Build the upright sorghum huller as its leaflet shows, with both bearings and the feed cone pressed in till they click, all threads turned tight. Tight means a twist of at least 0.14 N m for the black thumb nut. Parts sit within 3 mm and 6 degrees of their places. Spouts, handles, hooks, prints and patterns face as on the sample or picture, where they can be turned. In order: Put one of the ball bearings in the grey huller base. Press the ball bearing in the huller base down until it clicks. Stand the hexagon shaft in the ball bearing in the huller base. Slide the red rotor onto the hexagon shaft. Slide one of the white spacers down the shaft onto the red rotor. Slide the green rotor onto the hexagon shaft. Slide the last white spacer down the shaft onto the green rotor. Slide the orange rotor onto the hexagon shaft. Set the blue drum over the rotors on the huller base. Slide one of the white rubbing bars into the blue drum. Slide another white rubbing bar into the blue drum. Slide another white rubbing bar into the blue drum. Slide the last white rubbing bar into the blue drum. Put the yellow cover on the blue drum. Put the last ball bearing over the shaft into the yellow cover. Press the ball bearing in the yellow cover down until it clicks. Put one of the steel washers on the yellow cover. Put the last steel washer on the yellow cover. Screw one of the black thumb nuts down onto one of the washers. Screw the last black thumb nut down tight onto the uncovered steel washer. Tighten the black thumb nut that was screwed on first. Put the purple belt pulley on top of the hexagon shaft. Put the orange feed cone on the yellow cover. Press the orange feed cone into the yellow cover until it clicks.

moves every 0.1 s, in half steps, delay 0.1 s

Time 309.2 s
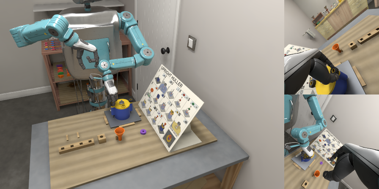C534 R441608471500600500593500538025t515519624i515575625m506543574e362581494 L458685504500600498442502581012t515472624i515436625m507455562e508634561

hold
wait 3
L500500498502500500500t501495499i501505499
L500502498504500499500t500499500i500501500
Lt500501500i500499500
L506504499t500501500i500498500
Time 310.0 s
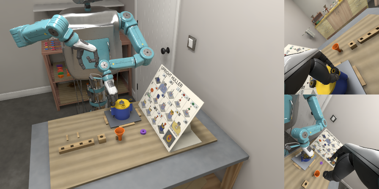C534 R441608471500600500593500538025t515519624i515575625m506543574e362581494 L458684504501600500442501581013t515473624i515435626m507455562e508633560

L530506503t500502500i500498500
L550508507t500502500i500497500
L522504513t500501500i500497500
L474502516i500497500m500500501
L439500508t500500499m500501505
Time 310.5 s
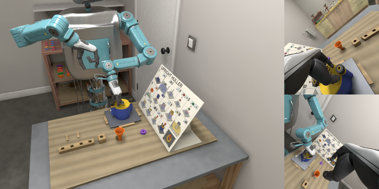C534 R441608471500600500593500538025t515519624i515575625m506543574e362581494 L463686506501600500442500581019t515477625i515431626m507455562e512633563

L433500497500500500500t500499500m500502507e449506472
L449500482m500502507
L471500475i501508499m500500505
L511498472i501506499
L542498477t500501500i500501500m500500502
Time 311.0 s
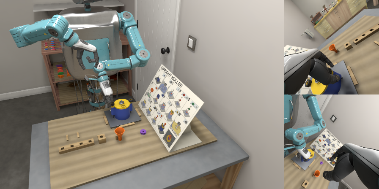C534 R441608471500600500593500538025t515519624i515575625m506543574e362581494 L451686503501600500442500582018t515476625i515430625m507457571e502635558

L564500490m500500502
L567502505m500500502
L555502519
L537502525t493489499e532496520
L494502525t497488499e505502505
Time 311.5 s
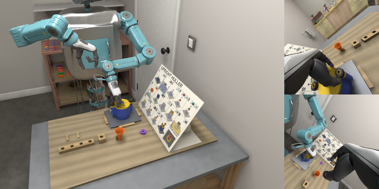C534 R441608472501600500593500538025t515519624i515575625m506543574e362581494 L464685504500600500442500581024t516482625i515430626m507457573e511633563

L458500523t499496500e478508491
L436500512t501500500
L433500497m500500501
L449500480
L471502475i501508499
